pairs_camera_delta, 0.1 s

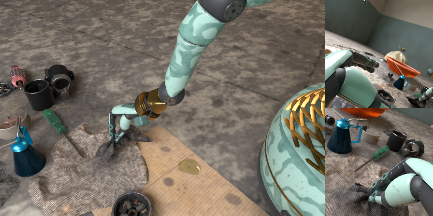R -116 73 662, -31 86 41, -76 -48 43, 0, tips 11 37 104, 18 42 105, 4 47 105. L 159 181 407, -53 -43 74, 84 -15 52, 81, tips 13 10 103, 18 -89 104, 3 -89 105. Camera 563, -1 -74 -67

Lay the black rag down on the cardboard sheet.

R: position x=+0 y=+0 z=+0 thumb thumb_x=+8 thumb_y=+38 thumb_z=-25 index index_x=-4 index_y=-28 index_z=-18 middle middle_x=+0 middle_y=-14 middle_z=-7 | L: position x=+0 y=+0 z=+0 rotation rx=-0.1 ry=+0.0 rz=+0.0
